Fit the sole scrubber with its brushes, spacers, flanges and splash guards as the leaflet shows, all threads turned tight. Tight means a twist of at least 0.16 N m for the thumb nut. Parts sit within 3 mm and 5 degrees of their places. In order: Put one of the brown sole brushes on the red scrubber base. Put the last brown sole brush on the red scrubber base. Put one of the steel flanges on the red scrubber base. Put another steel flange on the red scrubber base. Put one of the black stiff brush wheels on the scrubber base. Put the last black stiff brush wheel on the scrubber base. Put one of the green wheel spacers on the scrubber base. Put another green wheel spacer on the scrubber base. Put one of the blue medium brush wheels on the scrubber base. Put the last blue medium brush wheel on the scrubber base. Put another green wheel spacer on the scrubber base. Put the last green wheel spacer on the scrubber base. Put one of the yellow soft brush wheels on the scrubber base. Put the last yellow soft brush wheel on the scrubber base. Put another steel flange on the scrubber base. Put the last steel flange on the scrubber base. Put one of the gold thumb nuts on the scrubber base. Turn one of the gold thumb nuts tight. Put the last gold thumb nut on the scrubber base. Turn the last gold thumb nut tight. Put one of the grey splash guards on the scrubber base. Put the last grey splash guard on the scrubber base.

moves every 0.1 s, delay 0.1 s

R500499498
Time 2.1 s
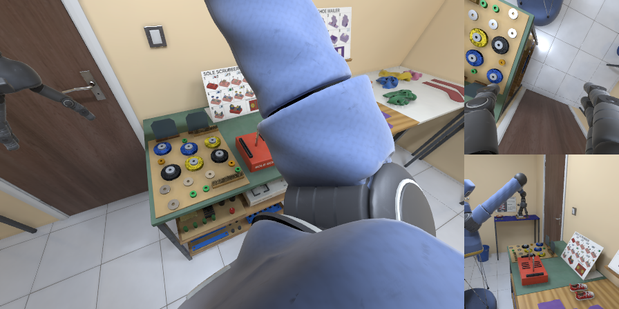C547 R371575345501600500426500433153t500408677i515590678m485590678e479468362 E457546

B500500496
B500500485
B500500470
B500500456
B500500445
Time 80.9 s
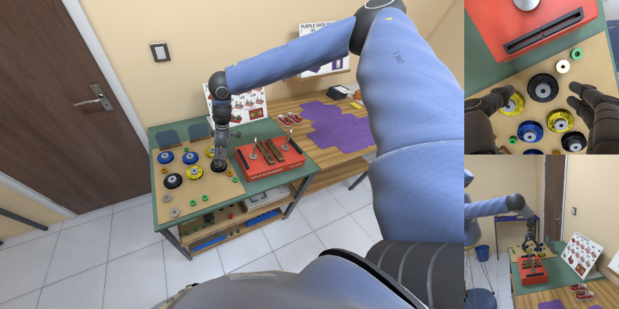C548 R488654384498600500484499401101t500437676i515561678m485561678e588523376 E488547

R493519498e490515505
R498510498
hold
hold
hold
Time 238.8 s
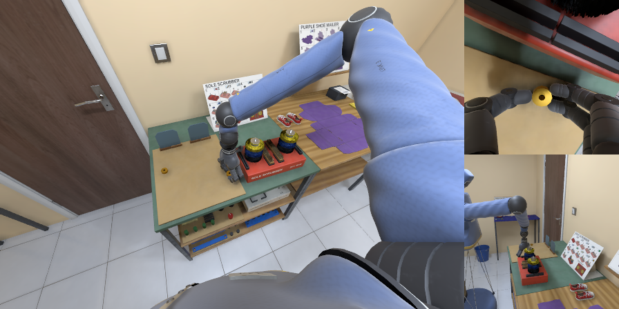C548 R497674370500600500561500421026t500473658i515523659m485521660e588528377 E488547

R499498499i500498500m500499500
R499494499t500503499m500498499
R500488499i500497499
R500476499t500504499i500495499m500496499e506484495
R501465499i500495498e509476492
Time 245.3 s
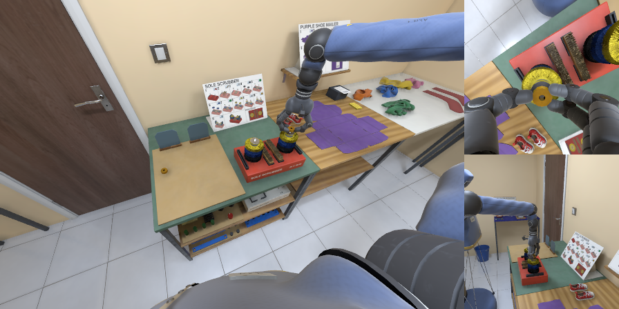C548 R572628402500600500406500534024t500475659i515521660m485521660e654517335 E488547

R499499499500550500500
R498498499500549500500e501505501
R498498499500549500500
R498499499500549500500e502507501
R498499499500546501500e500502500
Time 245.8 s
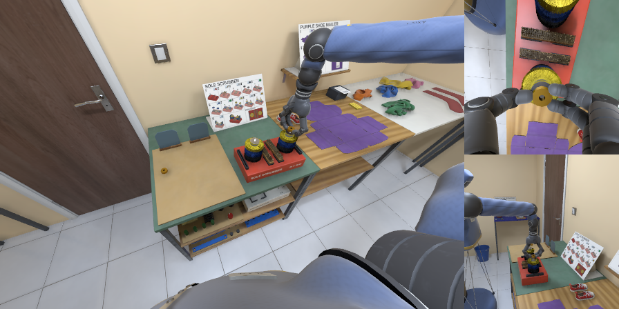C548 R572628402500600500468500595023t500475659i515520660m485521660e654519335 E488547

R498498499500539501500e499493498
R499498499500528500500e498492499
R499498499500514500500
hold
hold
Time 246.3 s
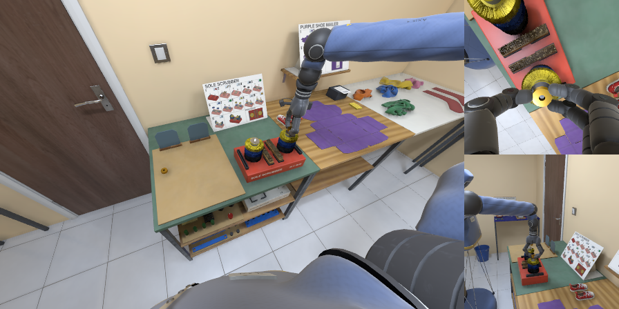C548 R572627402500600500519500598023t500475659i515520660m485521660e654517335 E488547

R499499499501498500500t500506497i500495497
R499499499501496499500t500503499i500498499m500498499
R499499499500493499500t500499500i500501500m500501500
R498499499500488500500t500498500i500502500m500502500
R499499499500479500500t500497500i500503500m500503500e501500499
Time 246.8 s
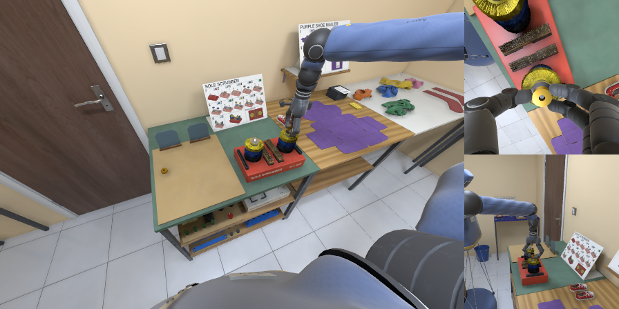C548 R572628402500600500512500599026t500473659i515521660m485521660e653517335 E488547

R499499499500470500500t500497500i500503500m500504500
R499498499500460500500t500497500i500503500e498496500
R499498498500454500500t500499500i500503500m500503500
R500498498501452500500t500501500e500496498
R500498499501451499500
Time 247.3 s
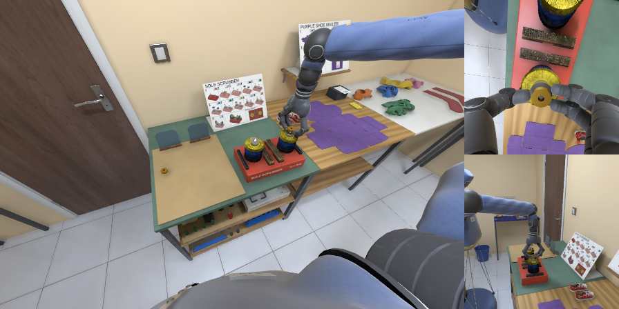C548 R572628402500600500441500581033t500470659i515526660m485526661e653515334 E488547

R500498499500451499500
R499499499500451500500t500501499e498496500
R499499499500451500500
R500497499501451500500
R500498499500451499500e499496500
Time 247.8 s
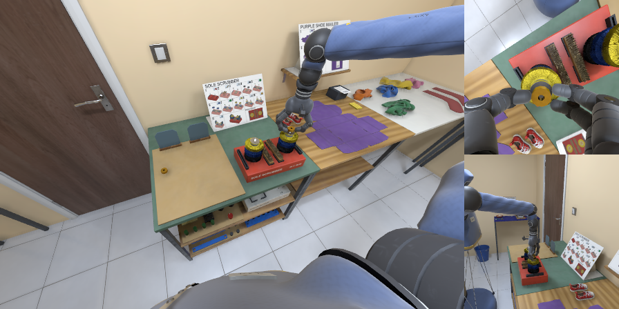C548 R572627402500600500401500513033t500471659i515526660m485527661e652512334 E488547

R500499499500451499500
R498498499500451500500e497494500
R499498499500451500500
R499498499501451500500e498494499
R499498499501451500500
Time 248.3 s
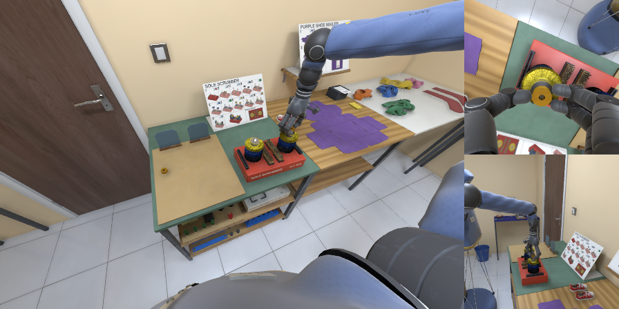C548 R572627402500600500428500431032t500472658i515526660m485527661e651509334 E488547

R499498499500451500500
R499498500500451499500e496494501
R499498500501451499500
R499498499501451500500e496493500
R499499498500451500500
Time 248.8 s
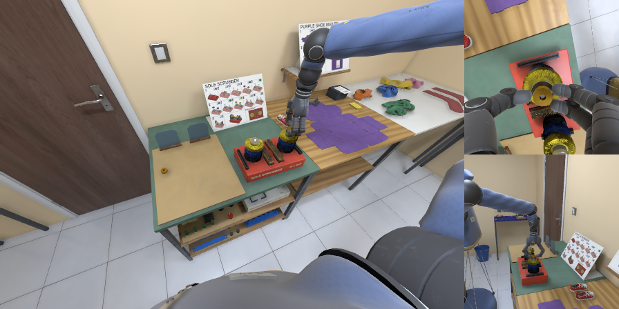C548 R572627403500600500510500400032t500472658i515526660m485527661e649505334 E488547

R499498499500451500500
R498498499500451500500e496494500
R498498499501451500500
R498498498501451500500e495492500
R499498498500451500500
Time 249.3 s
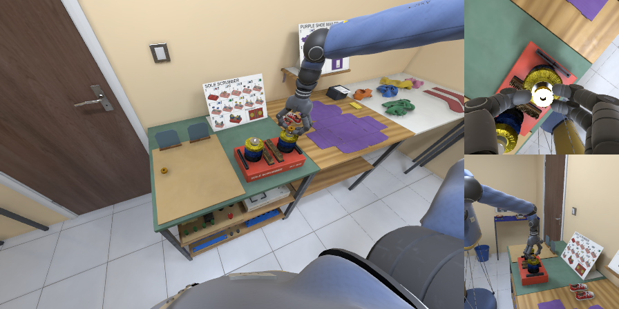C548 R572627403500600500584500445032t500472658i515526660m485527661e647501333 E488547

R499498499500451499500
R499499499501451500500e495493500
R499499498500451500500
R499498498500451500500
R499498498500455500500
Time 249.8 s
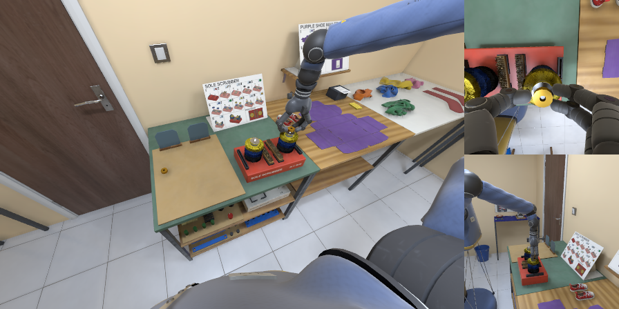C548 R572627403500600500595500532032t500472658i515526660m485527661e644496333 E488547

R499498498501463500500e507512501
R499498498501474500500e511520502
R501499499500488500500
hold
R498498499
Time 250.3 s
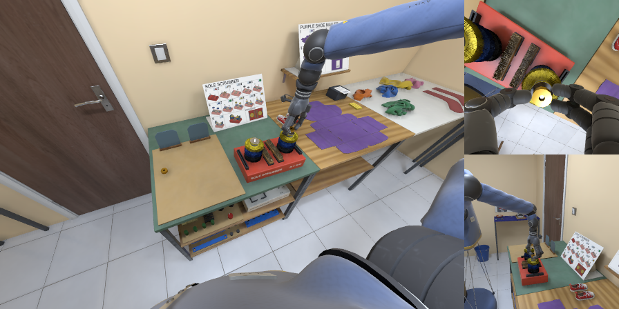C548 R572627403500600500569500572032t500472658i515526660m485527661e646500333 E488547

hold
hold
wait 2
R500498498
hold
hold
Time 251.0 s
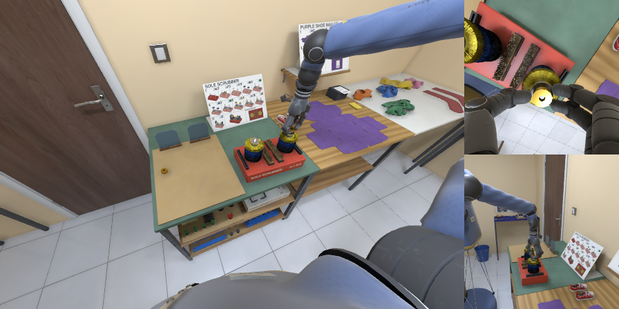C548 R572627402500600500569500572032t500472658i515526660m485527661e647500333 E488547

hold
R499499499500501500500t500505500i500495500m500494499e502508502
R499499499500502500500e505512502
R500499499500503500500e506514502
R500498499500504500500t500498500i500495500m500501500e505512502
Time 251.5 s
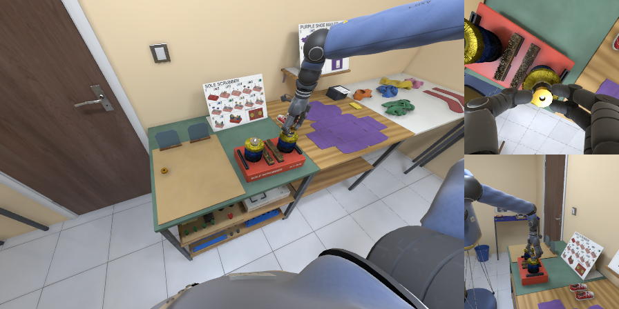C548 R572627402500600500570500571026t500475658i515523660m485523660e648501333 E488547

R499498499500505500500i500495500m500501500e503509502
R499498499500508500500t500501499i500499499m500498499
R499498499500516500500t500505498i500498498m500495498
R499499499500525499500
R499499499500536499500i500497499
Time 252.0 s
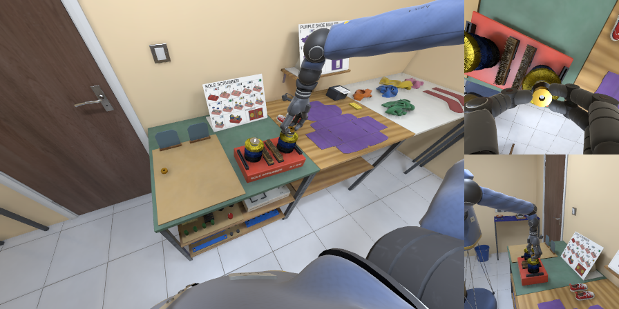C548 R572627402500600499580501560026t500474658i515521660m485523660e649505334 E488547

R500498499500545500500t500505498i500496498m500495498e503507500
R500498499501549500500
R500498499501549500500t500506497i500496498m500494498
R500498499500549500500e504509501
R500498499500550500500t500507497i500494498m500493498
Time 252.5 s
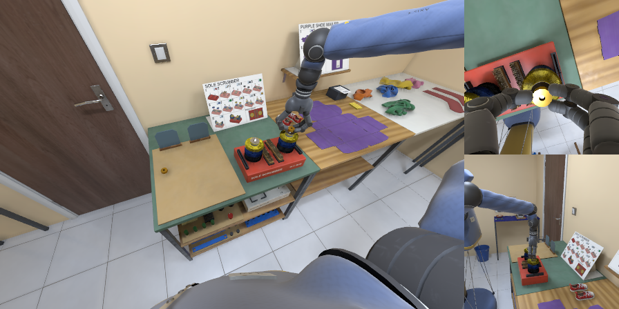C548 R572627403500600500599500485024t500475658i515520659m485522660e651508334 E488547

R499498499500549500500e503507501
R499498499500549500500
R499498498500549500500e504508500
R499498498500550500500
R500498498500549500500e502504500
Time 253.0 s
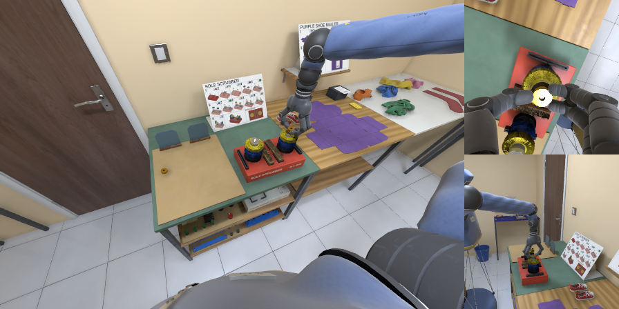C548 R572627403500600500550500413023t500475658i515520660m485521660e652512334 E488547

R499498499500548500500e501499499
R499498499500548500500
R499498499500548500500e502505500
R499498499500549500500
R499498499500549500500e503507500
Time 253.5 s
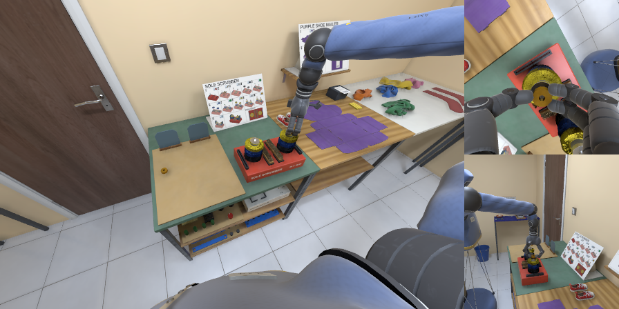C548 R573627403500600500464500407023t500475658i515520660m485521660e652513334 E488547

R499498499500549500500
R499498499500549500500e502506501
R499499499500550500500
R499498499500550500500e503506500
R499498499500549500500
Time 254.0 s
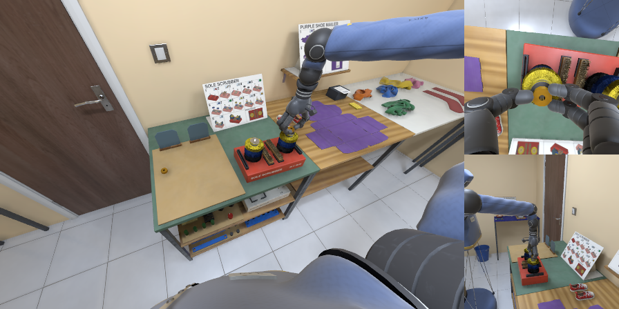C548 R573628402500600500405500470023t500475658i515520660m485521660e654516334 E488547

R499498499500549500500e501506501
R499498499500550500500
R499498499500550500500e501505501
R499498499500549500500
R499498499500549500500
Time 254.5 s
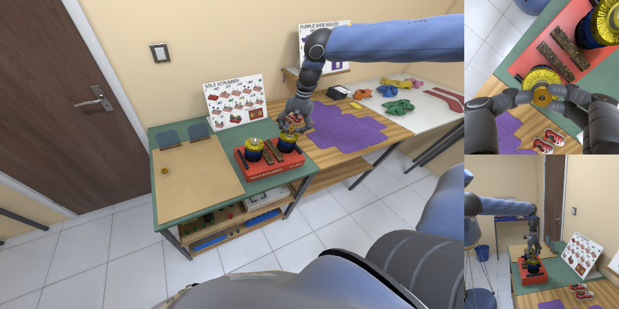C548 R572627402500600500423500564023t500475658i515520660m485521660e654519335 E488547

R499498500500549501500e502507500
R499498500500549501500
R499498499500546500500e501501500
R500499499500539500500i500496499m500493497e499497500
R500498499500528500500
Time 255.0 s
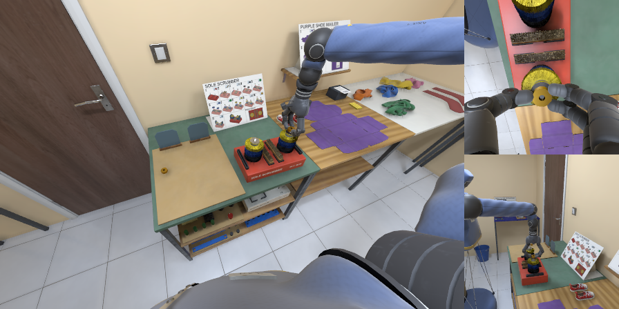C548 R572628402500600500498500600023t500475658i515520660m485521660e654519335 E488547

R500498499500514500500
hold
hold
R499498499500500500500
hold
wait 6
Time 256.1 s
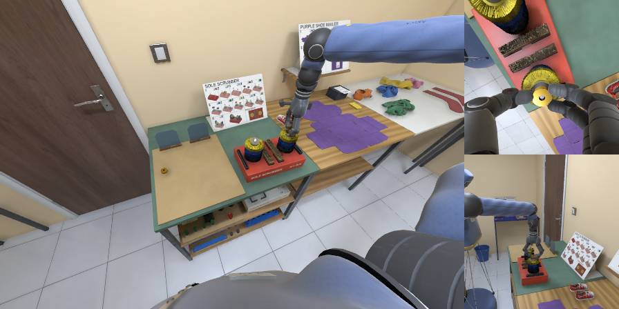C548 R572627402500600500517500599023t500475658i515520660m485521660e654519335 E488547

hold
R500498499500499500500t500504498i500497499m500496498
R500498499500496500500t500501500i500499500m500499500
R500498499500492500500t500499500i500501500m500501500
R500499499500488500500t500497500i500503500m500503500
R500499498500480500500t500496500i500504500m500504500
R499499498500471500500m500504500e501499499
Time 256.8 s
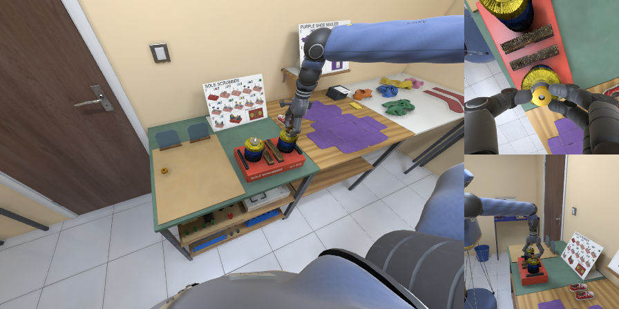C548 R572627402500600500506500600027t500473659i515521661m485522660e654519335 E488547

R499498498500461500500i500503500
R499498499500454500500t500501500e500497499
R500498499500452500500i500502500
R500498499501451500500e499496499
R500498498501451499500
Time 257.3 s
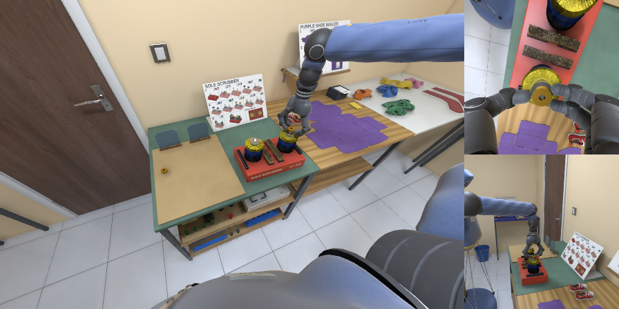C548 R572627402500600500440500580033t500471659i515525661m485526660e654518335 E488547

R499498498500451499500
R499499499500451500500e498497500
R499499500500452500500
R500498499500452500500i500500499
R500498499500451500500e499497500
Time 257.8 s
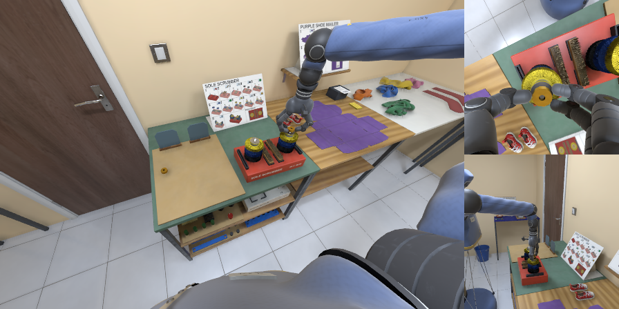C548 R573627402500600500400500503032t500471659i515526661m485526660e653515334 E488547

R500498499501451500500
R499498500501451500500e497494500
R499499499501451499500
R498498500501451499500
R499499499500451500500e497496501
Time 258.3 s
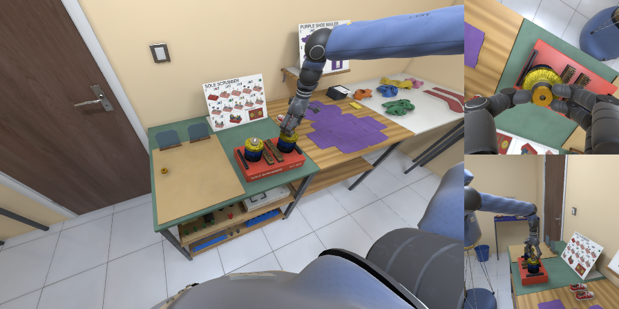C548 R573627403500600500435500424032t500471659i515526660m485526660e652512334 E488547

R499498499500452500500
R499498499500452500500e497494500
R499498499500451499500
R499498499501451500500
R498499499501451500500e498495500
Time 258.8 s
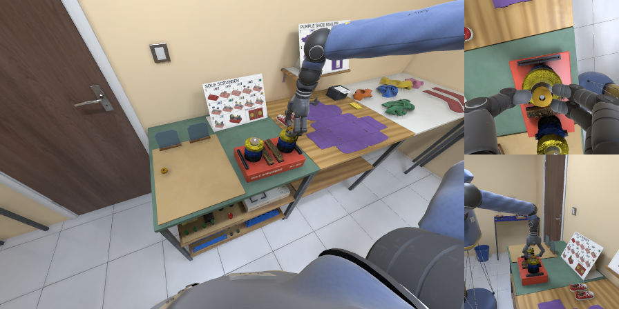C548 R573627403500600499519499402032t500471659i515526660m485526660e650508334 E488547

R499499498500451500500
R498497499500451500500
R499498499500452500500e496494500
R499498499501452500500
R498498498501451500500
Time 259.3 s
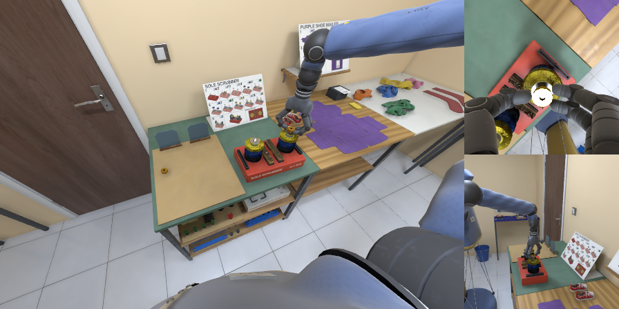C548 R572628403500600499588500453032t500471659i515526660m485526660e649505334 E488547

R499498498501451500500e496494500
R499499499500451499500
R498499498500451499500
R498498498500455500500
R500498498500463500500e507512500
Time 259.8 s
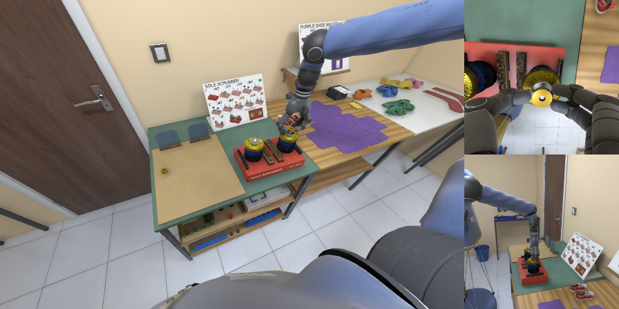C548 R572627403501600500592500540032t500471659i515526660m485526660e647501334 E488547

R501498498500474500500e510519501
R500499499500487500500
hold
hold
hold
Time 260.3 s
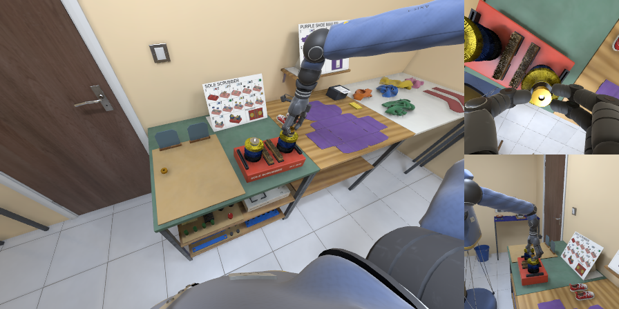C548 R572627402500600500569500573032t500471659i515526660m485526660e648505334 E488547

hold
R500499499500502500500t500504500i500497500m500496499
R500499499500503500500t500505500i500495500m500494499
R499498498500504500500t500505500m500495500
R499498499501504500500t500499500i500495500m500495500
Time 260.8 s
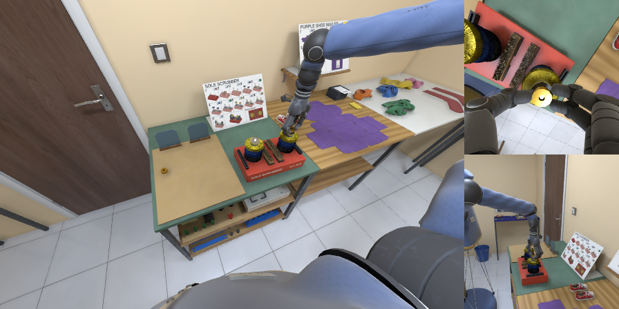C548 R572627403500600500571500571028t500473659i515524660m485524660e649505334 E488547

R499499499500505500500i500495501m500501500
R499499499500508500500t500501499i500499500m500498499
R499499499500516500500t500506498i500499499m500497498
R499499499500525500500t500508496i500497497m500493497
R500498499500536500500t500506498i500498499m500495498
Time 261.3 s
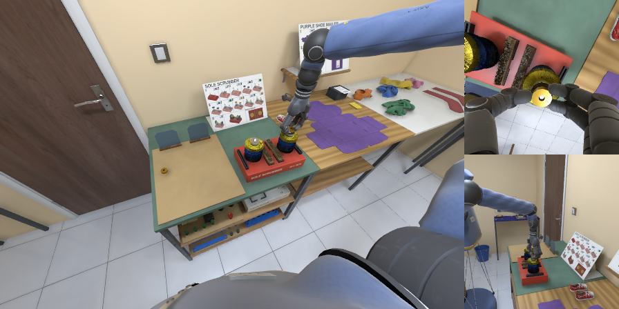C548 R572627403500600500580500559026t500473659i515520660m485523660e649506334 E488547

R500498499500545500500t500505498i500498499m500494498e503507501
R500498499500549500500t500506498i500497499
R499498499500549500500t500507497i500497498m500494497
R500498499500550500500e504508500
R500498499500550500500t500508497i500495498m500492497
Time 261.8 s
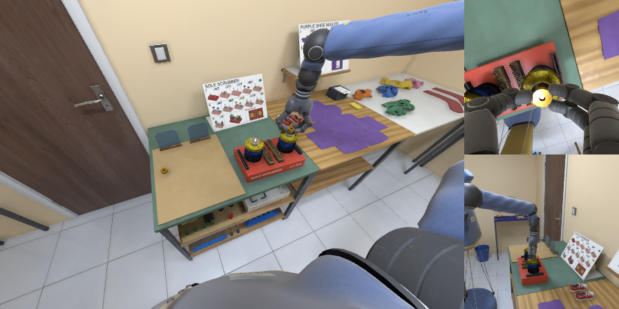C548 R572628403500600500599500485024t500475659i515520659m485523660e651510334 E488547

R500498498500549500500
R500498498500549500500e503507500
R500498498500550500500
R499498498500550500500
R499498498500549500500e504508500
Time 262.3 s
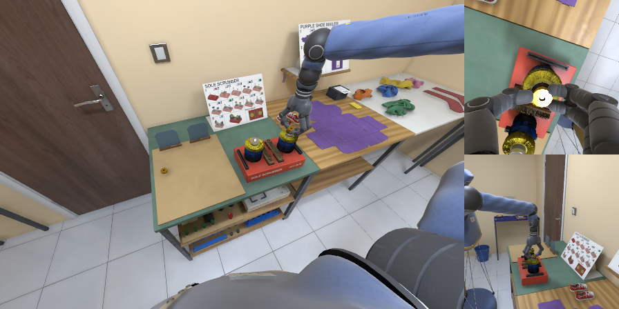C548 R572627403500600500549500413024t500475659i515519659m485522660e652512334 E488547

R499498498500549500500
R499498498500550500500e501506501
R499498499500550500500
R499498499500549500500e501506501
R499498499500549500500
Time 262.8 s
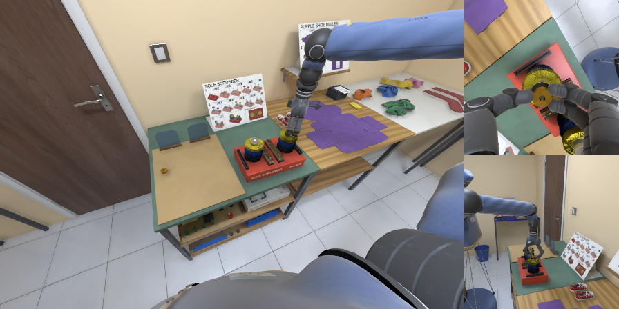C548 R573627402500600500461500408023t500475659i515519659m485522660e653516334 E488547

R499498499500550500500
R499498499500550500500e501505501
R499498499500549500500
R498498499500549500500
R499498499500550500500e502507501
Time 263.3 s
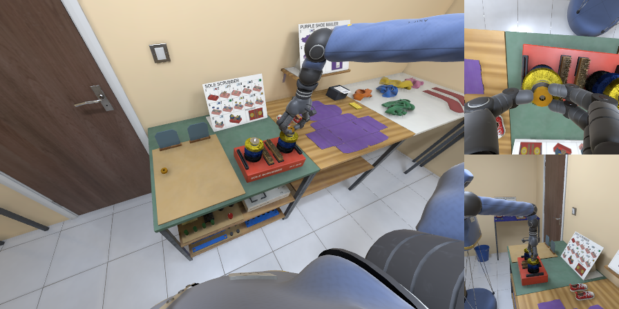C548 R573628402500600500404500473023t500475659i515520660m485522660e654518335 E488547

R499498499500550500500
R498498500500550500500e501505501
R499498500500550501500
R499498500500549501500e501505500
R499498500500549500500
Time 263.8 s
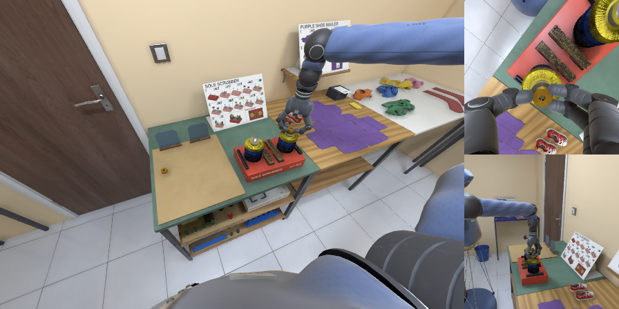C548 R572628402500600500420500560023t500475659i515520660m485522660e655521335 E488547

R499498500500550500500
R499498500500550500500e501505501
R500498500500546500500e500499500
R499498500500538500500e498490499
R500498500500526501500
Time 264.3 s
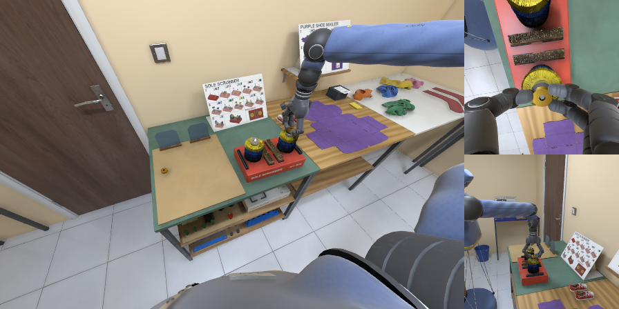C548 R572628402500600500495500600023t500475659i515520660m485522660e655522335 E488547

R500498500500512500500
R500499499500503500500
hold
hold
R499498499500500500500
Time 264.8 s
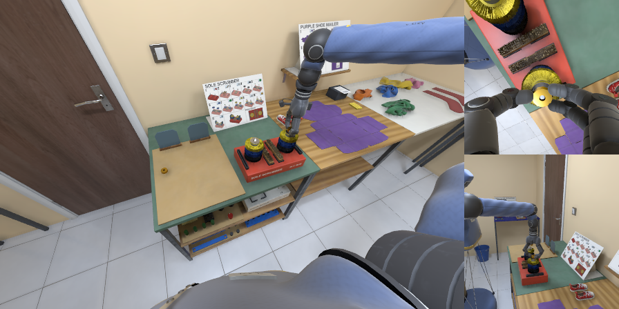C548 R572628402500600500519500598023t500475659i515520660m485522660e654520335 E488547

hold
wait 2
R500498499500498500500t500505498i500497499m500495498
R501498499500496500500t500501500i500499500m500499500
R501498499500493500500t500499500i500501500m500501500
R500499499500489500500t500498500i500502500m500503500
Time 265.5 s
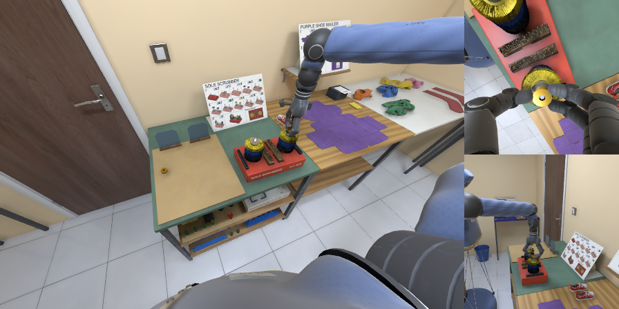C548 R572628402500600500515500599025t500474659i515520660m485522661e654520335 E488547

R500499499501479500500t500497500i500504500m500504500
R500499499501470500500e500499499
R500498499500461500500t500498500
R499498499500455500500t500500499e498496500
R499499498500452500500i500502499
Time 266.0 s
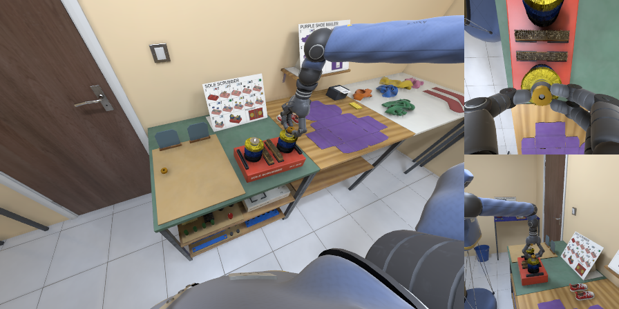C548 R572628402500600500465500594032t500471659i515524660m485526661e654519335 E488547

R499498498500451500500i500502500
R500498499500451500500i500502500m500500499e499497500
R500498499501451499500
R499498499501451499500e500496499
R499499499500451500500
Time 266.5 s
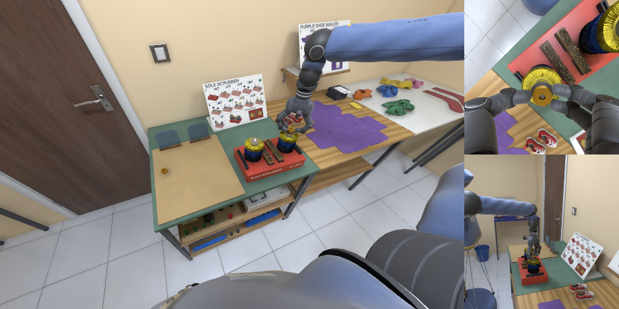C548 R573628402500600500403500522032t500472658i515526660m485526660e654517334 E488547

R499498499500451500500e498496500
R500498499500451500500
R500498499500451499500e498495500
R499499499500451499500
R498499499501451500500e498495500
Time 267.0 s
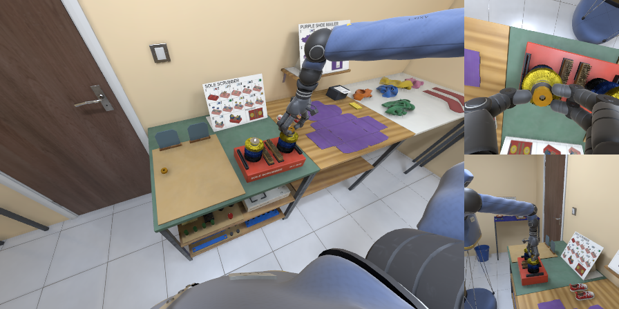C548 R573628402500600500417500445032t500472658i515526660m485526660e653514334 E488547

R499498500501451500500
R499497499500451500500
R499499499500451500500e497495500
R499499499500451500500
R499498499501451500500
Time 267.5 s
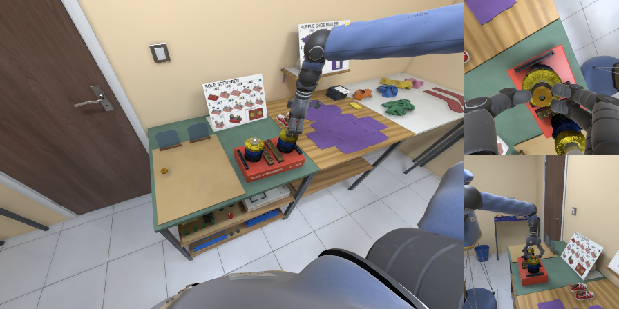C548 R572628403500600500491500400032t500472658i515526660m485526660e652511334 E488547

R499498499501451500500e498496500
R499498499500451499500
R498498499500451499500
R498499499500451500500e498495500
R499498499501451500500
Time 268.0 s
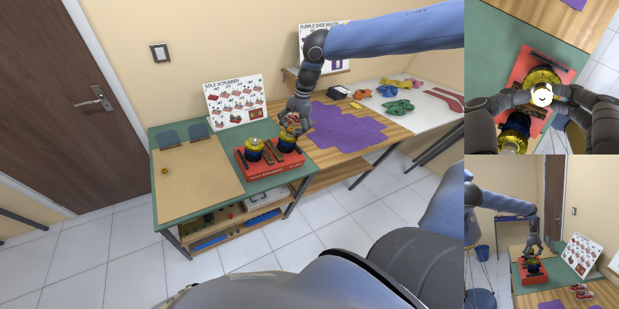C548 R572628403500600499572499431032t500472658i515526660m485526660e650508334 E488547

R499498498501451500500e498495499
R499498498500451500500
R499498499500451500500e496493500
R499499499500451500500
R498498498500451500500
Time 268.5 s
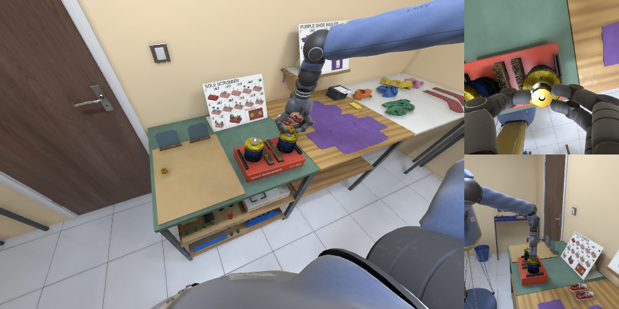C548 R572628403500600500599500514032t500472658i515526660m485526660e648504334 E488547

R499499498500455500500
R499498498501462500500e505512501
R499498498501474500500e509519501
R500499498500488500500
hold
